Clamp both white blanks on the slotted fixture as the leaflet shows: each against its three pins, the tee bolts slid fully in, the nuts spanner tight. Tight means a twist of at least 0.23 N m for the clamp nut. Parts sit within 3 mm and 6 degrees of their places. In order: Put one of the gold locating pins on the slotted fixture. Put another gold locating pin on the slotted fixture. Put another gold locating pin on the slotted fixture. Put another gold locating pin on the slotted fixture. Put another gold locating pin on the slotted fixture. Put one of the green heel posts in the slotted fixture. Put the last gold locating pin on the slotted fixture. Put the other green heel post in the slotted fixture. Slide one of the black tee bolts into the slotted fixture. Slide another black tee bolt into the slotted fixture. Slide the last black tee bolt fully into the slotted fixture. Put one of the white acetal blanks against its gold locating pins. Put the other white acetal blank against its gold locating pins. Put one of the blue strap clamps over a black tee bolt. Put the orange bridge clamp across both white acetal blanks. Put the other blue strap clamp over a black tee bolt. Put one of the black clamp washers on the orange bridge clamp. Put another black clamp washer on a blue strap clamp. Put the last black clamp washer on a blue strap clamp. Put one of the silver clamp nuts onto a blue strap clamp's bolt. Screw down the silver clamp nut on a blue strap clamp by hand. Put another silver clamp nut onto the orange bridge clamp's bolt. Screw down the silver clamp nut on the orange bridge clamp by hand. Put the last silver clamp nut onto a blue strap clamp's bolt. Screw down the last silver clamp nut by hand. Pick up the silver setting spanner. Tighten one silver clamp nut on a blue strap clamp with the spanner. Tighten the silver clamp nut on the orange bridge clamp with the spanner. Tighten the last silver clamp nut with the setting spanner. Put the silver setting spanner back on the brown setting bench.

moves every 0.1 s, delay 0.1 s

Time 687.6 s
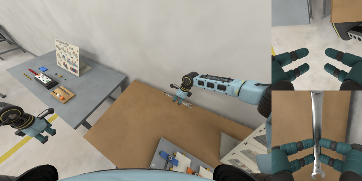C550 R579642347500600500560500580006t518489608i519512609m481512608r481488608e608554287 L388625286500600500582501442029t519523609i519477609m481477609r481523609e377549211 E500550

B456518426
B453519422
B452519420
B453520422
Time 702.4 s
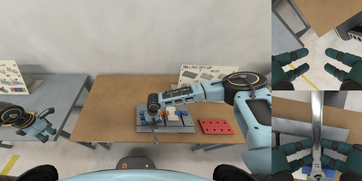C550 R525649307503599489401501484010t519487608i519514608m481514608r481486608e588555299 L389626287500600500582500442029t519523609i519477609m481477609r481523609e377549214 E500550

R500500502
Re496496502
hold
hold
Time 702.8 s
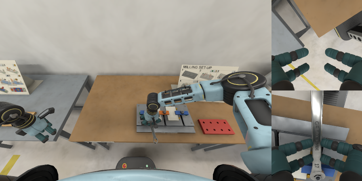C550 R525649307503599489401501484010t519487608i519514608m481513608r481486608e587555299 L389625287500600500582500442029t519523609i519477609m481477609r481523609e377549214 E500550

hold
hold
R492499499500514500500
R482499498500529500500
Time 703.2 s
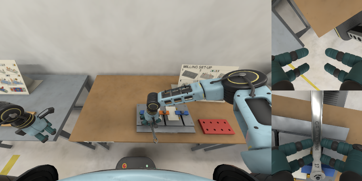C550 R525649307503599489401501484010t519487608i519513608m481513608r481486608e587553299 L389625287500600500582500442029t519523609i519477609m481477609r481523609e377549214 E500550

R474499500500541500500
R470499503500546500500
R470499507500547500500
R471499511500548501500e482506505
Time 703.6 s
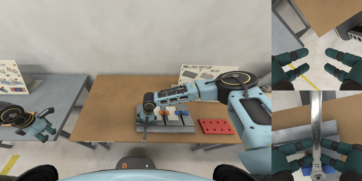C550 R518649308500599488402502518010t519487608i519513608m481514608r481486608e583556301 L389625287500600500582500442029t519523609i519477609m481477609r481523609e377549214 E500550

R473499515500548501500e484506504
R475499518500548501500e483506504
R478499521500548501500e486507503
R481499524501548501500e488507502
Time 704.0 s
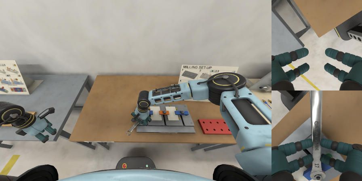C550 R508649312494599490427502568010t519487608i519513608m481514608r481486608e578558302 L389626287500600500582500442029t519523609i519477609m481477609r481523609e377549214 E500550

R484499527501548501500e488506502
R488499529501548501500e489504502
R492500530501548500500e489502502
R496499531501549500500
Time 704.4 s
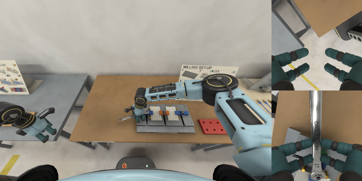C550 R502649320490599495470502595010t519487608i519513608m481514608r481486608e574560303 L389626287500600500582500442029t519523609i519477609m481477609r481523609e377549214 E500550

R500499532501549500500
R504499532501549501500
R509499531501548501500
R512499529501546501500e500500500
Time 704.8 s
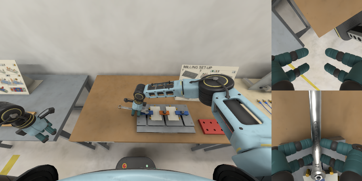C550 R502649329489599500514502599010t519486608i519513608m481514608r481486608e572561303 L389625287500600500582500442029t519523609i519477609m481477609r481523609e378549214 E500550

R511499521501534500500
hold
R505499504500509500500
R504499501
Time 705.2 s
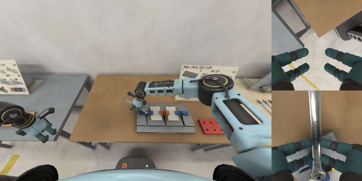C550 R504649336490599505551501586010t519486608i519513608m481514608r481486608e572561303 L389625286500600500582500442029t519523609i519477609m481477609r481523609e378549213 E500550

hold
hold
R506499503501508500500
R508499507501513500500
R508499507501513500500
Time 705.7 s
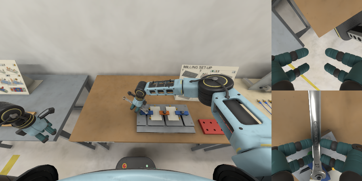C550 R504649337490599505554502584010t519486608i519512608m481514608r481486608e572561303 L389626286500600500582500442029t519523609i519477609m481477609r481523609e378549213 E500550

R507499504500509500500
hold
R504499500
hold
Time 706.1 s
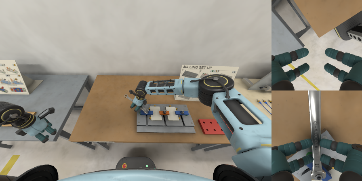C550 R505649339490599506563501578010t519486608i519512608m481514608r481486608e572561303 L389625286500600500582500442029t519523609i519477609m481477609r481523609e378549213 E500550

hold
R506499503501508500500
R509499506501513500500
R509499506500513500500
R507499503500509500500
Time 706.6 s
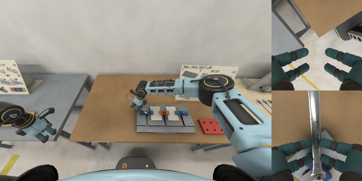C550 R506649339490599507566501575010t519486608i519512608m481514608r481486608e572561303 L389625286500600500582500442029t519523609i519477609m481477609r481523609e378549213 E500550

hold
hold
hold
hold
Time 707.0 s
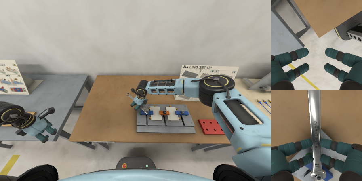C550 R507649340491599508572501569010t519486608i519512608m481514608r481486608e573561302 L389626286500600500582500442029t519523609i519477609m481477609r481523609e378549213 E500550

R507499502500508500500
R510499505500513500500
R510499505500513500500i500482484r500519482
R508499503500509500500
hold
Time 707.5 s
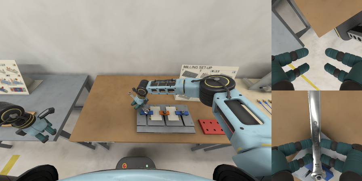C550 R508649342492599508578501562010t519486608i519512608m481514608r481486608e573561302 L389626286500600500582500442029t519523609i519477609m481477609r481523609e378549213 E500550

hold
hold
R507499502500508500500e499497501
R510499504500513500500
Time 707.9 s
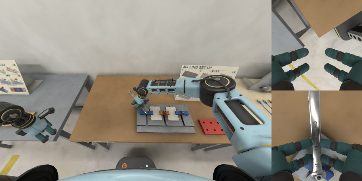C550 R509649342492599508580501560010t519486608i519512608m481514608r481486608e573561302 L389625286500600500582500442029t519523609i519477609m481477609r481523609e378549213 E500550

R510499504500513500500
hold
hold
hold
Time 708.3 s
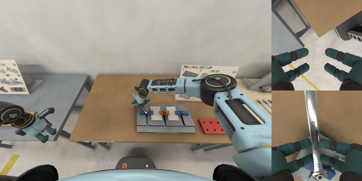C550 R510649343493599509585502552010t519485608i519511608m481514608r481486608e574561303 L389625286500600500582500442029t519523609i519477609m481477609r481523609e378549213 E500550

hold
Ri500484485
R505499500500501500500
R501499497500493500500
